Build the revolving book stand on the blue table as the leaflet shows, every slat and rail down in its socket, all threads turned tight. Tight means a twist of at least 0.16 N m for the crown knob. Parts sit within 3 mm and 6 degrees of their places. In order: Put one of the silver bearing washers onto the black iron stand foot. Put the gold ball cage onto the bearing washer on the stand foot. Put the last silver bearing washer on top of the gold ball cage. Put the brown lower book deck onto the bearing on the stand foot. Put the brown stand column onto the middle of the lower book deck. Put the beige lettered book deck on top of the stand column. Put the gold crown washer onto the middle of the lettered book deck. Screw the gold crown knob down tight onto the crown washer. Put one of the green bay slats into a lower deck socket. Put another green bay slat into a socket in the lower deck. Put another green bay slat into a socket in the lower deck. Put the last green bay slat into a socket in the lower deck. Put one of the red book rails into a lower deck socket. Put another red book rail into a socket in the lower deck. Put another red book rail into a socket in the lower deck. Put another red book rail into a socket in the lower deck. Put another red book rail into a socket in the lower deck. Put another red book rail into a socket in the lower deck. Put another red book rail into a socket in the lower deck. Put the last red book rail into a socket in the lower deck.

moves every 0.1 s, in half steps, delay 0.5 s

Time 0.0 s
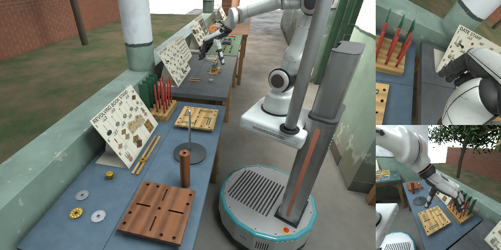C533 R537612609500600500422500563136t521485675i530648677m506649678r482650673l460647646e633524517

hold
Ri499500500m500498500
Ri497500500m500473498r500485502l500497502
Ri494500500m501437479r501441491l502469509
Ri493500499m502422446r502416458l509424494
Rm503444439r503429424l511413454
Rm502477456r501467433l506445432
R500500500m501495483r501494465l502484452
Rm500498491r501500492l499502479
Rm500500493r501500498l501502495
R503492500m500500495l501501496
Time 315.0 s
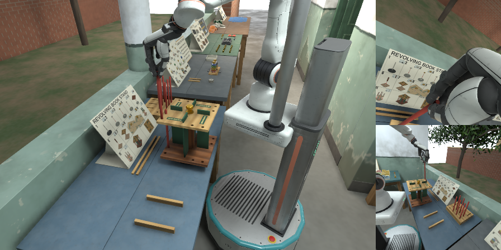C533 R472582477495600506418493556000t521555676i534573678m508577677r485561579l469559572e593509513

hold
R501522502
R501550502500498500500
R503576503
R503588503498498501500
R503594503
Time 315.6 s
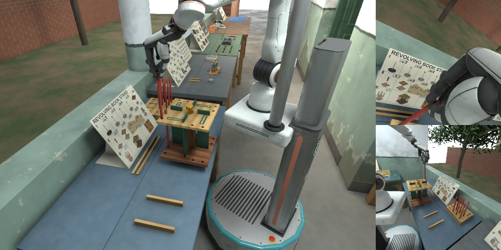C533 R472583477495600506418492556000t521555676i534573678m508577677r485561579l469559572e593509513

R503596503497498500500
R503594503
R503590503498498501500
R504568502
R504544502
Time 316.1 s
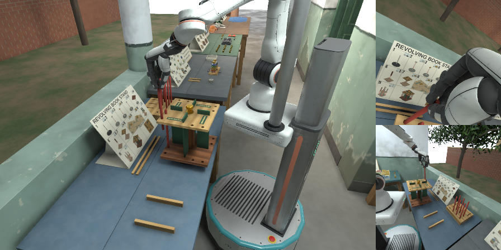C533 R472598477495600505417493555000t521555676i534573678m508577677r485561579l469559572e591509512

R501520502498500501500
R501506502
hold
hold
hold
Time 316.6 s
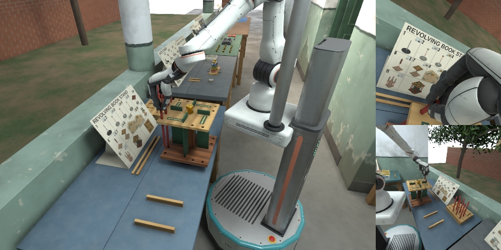C533 R473623477495600504416494554000t521555676i534573678m508577677r485561579l469559572e584510508

R503504503498500501500
R501512504497500500500
R501514504497500500500
R501510504
R501504504498500501500
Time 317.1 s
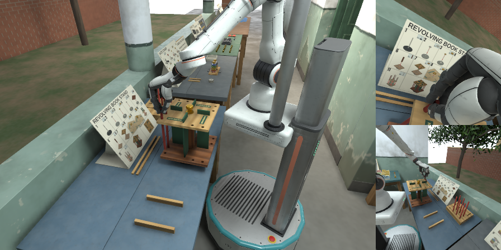C533 R473625477495600504416493554000t521555676i534573678m508577677r485561579l469559572e583511507

hold
hold
hold
R503500503
R503502503
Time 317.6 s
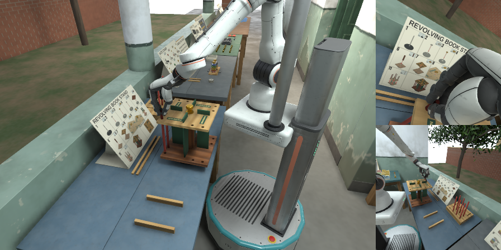C533 R473628478495600502416494554000t521555676i534573678m508577677r485561579l469559572e582511507

R500504503497500500500
R501508502
R501510502500500500500
R501510502
R501510502
R501510502
R501510502
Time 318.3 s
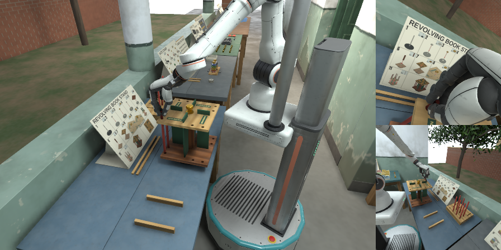C533 R472629478494600501416495554000t521555676i534573678m508577677r485561579l469559572e582511507

R501508502
R501506502
R501498502
hold
hold
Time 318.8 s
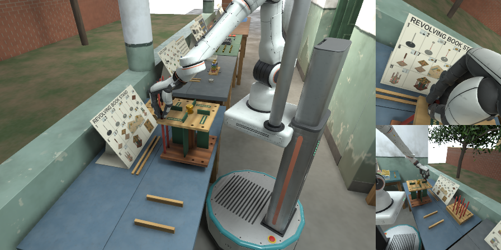C533 R472632478495600501416495554000t521555676i534573678m508577677r485561579l469559572e580511506

hold
hold
hold
R503498503t501506498i499497499m500497499r500500501l501500501
Rt501499499i500505500m500503499r500499502l501499502
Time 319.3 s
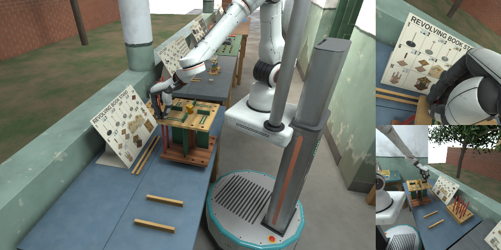C533 R472633478495600501416495554000t521555676i534573678m508577677r485561579l469559572e580511506

R501498502t501492500i500512500m501510500r500498507l501498506
Rt500489501i499509500m501511501r500497508l501497507
Rt500490501i500512500m501510501
Ri500507500m500504501r500500503
Ri500504500r500500503l500500502
Rr500500503l500500502
Rt500499501r500500503l500500502
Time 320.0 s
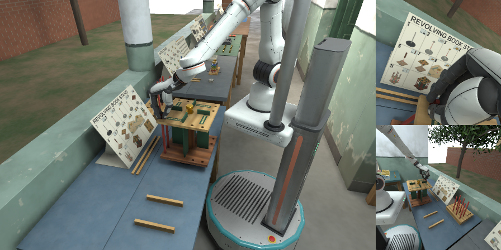C533 R473633478495600501416495554004t522554675i534578678m509580677r485560582l469558575e580511506

R503498500r500500503l501500502
R503490500r500499502l501500502
R501480502r500499502
R501460502t500501500l501499501
R501436502
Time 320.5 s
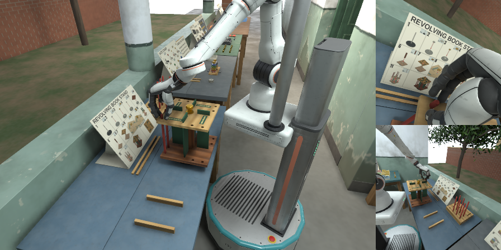C533 R472633478495600501416495554024t521544676i534589678m509589678r486558590l469556581e580511506

R501426502
R501432502
R501454502
R501478502
hold
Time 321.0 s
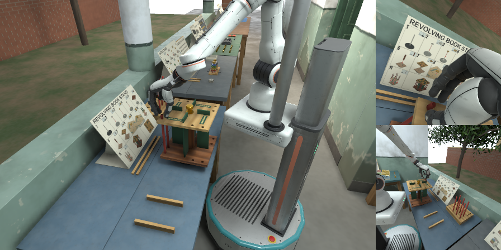C533 R472628478494600501416495554024t521543677i534588678m509589678r486557594l470556584e582511507

hold
hold
B499497500
B498488500
B495476500
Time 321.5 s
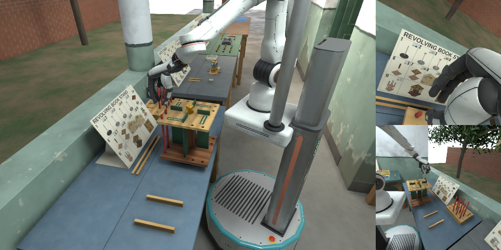C533 R473614478494600501416495554023t521544677i534588678m509589678r486557594l470555584e589510511

B492465500
B490455500
B489446500
B488441500
B488439500
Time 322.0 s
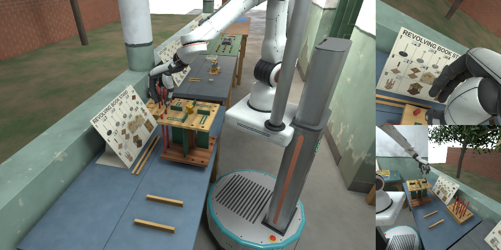C533 R475614480495600501416495554023t521544677i534588678m509589678r486557594l470555584e590510512

B488440499
B488442499
B489448500
B491456500
B493467500
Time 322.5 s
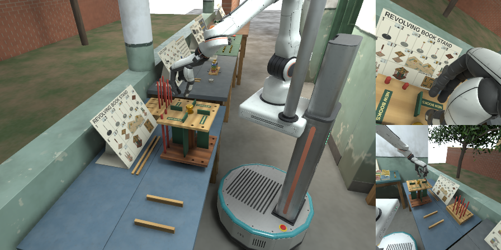C533 R497614498495600501416495554023t521544677i534588678m509589678r486557594l470555584e611509529

B495478500
B498491500
hold
hold
hold
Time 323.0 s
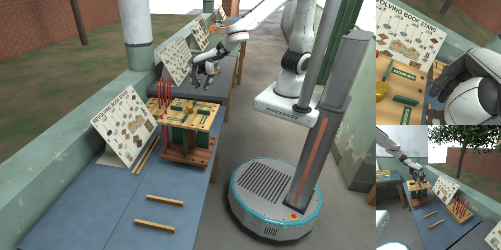C533 R520614516494600501416495554023t521544677i534588678m509589678r486557594l470555584e634510548

hold
R488502520500502500500m500499499
R470506539500506500500
R448512560499508498500m500499500
R433514575499510498500
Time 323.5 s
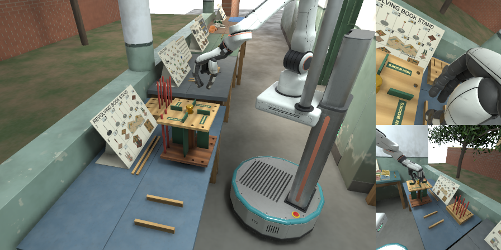C533 R522614518495600501416495554023t521544677i534588678m509589678r486557594l470555584e638510551

R425518587500512500500
R421518593500512500500
R418518595500514500500
R417516594501514502500
R418518595501514502500
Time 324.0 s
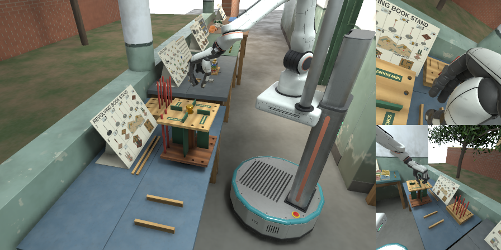C533 R514616528496600501418496558023t521544677i534588678m509588678r486557594l470555584e634510550

R420518594501514502500
R418518595503512503500
R418516593501512504500
R417516594500514503500
R418518593501514502500
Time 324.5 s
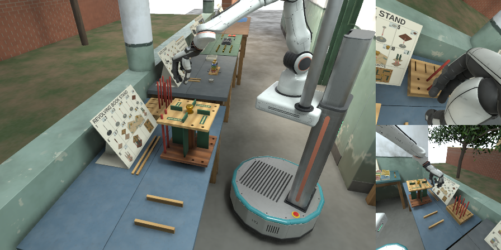C533 R492622553499600500426499567023t521544677i534588678m509588678r486557594l470555584e616515550

R425518587501512502500
R434516580503512503500
R445516565503510503500
R456516550503506503500
R476518528503504503500
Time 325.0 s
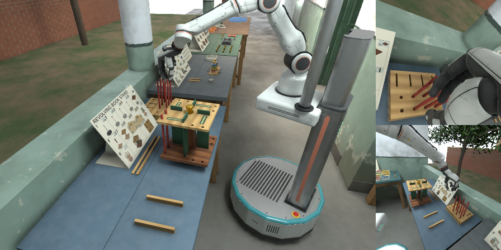C533 R469627579500600499435501576023t521544677i534588678m509588678r486557594l470555584e594527556

R494516508
R502508499
hold
hold
hold
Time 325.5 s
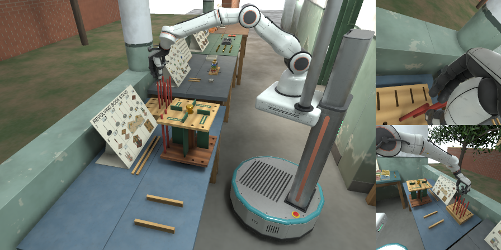C533 R453633597501600499441501581023t521544677i534588678m509588678r486557594l470555584e577544563

hold
hold
R503496497
hold
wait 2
R504506499
